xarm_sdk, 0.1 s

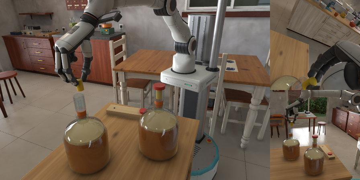R 873 11 1178, 3 0 -100, 100 -9 3, 16, tips 21 48 176, 33 85 178, 9 85 178, -14 61 80, -31 59 72. Base. Camera 1200 583 1426, -66 -61 -43, -66 75 -4
arm.set_servo_cartesian([872.8, 11.1, 1178.2, 178.2, -0.1, 85.0])
arm.set_gripper_position(98)
arm.move_thumb(21.3, 48.2, 176.4)
arm.move_index(33.3, 85.4, 177.9)
arm.move_middle(8.9, 85.0, 177.8)
arm.move_ring(-14.2, 61.0, 79.7)
arm.move_little(-31.0, 59.0, 72.4)
base.move(0.0, 0.0, 0.0)

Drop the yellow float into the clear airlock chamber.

arm.set_servo_cartesian([875.8, 12.0, 1176.0, 177.9, 0.1, 85.0])
arm.set_gripper_position(8)
arm.move_thumb(22.4, 58.7, 173.3)
arm.move_index(32.4, 80.3, 176.6)
arm.move_middle(8.6, 79.3, 175.6)
arm.move_ring(-14.6, 60.8, 79.7)
arm.move_little(-30.2, 58.6, 72.9)
